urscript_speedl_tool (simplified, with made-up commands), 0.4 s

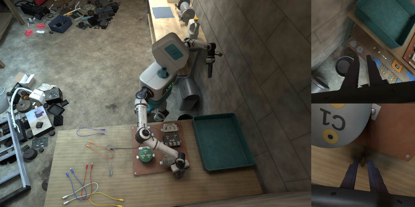R 268 1386 179, 12 93 -33, 94 0 35, 26. L 562 1139 994, 14 82 -56, -55 -40 -73, 20. Base. Camera 1411, 5 86 52, 100 -6 0

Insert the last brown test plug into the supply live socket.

right: speedl(in_tool([0.004, 0.001, 0.013, 0.00, -0.03, 0.00]), a=5)
right: rq_move(203)
left: speedl(in_tool([0.000, 0.000, 0.000, 0.00, 0.00, 0.00]), a=5)
left: rq_move(215)
set_base([0.000, 0.000, 0.000])
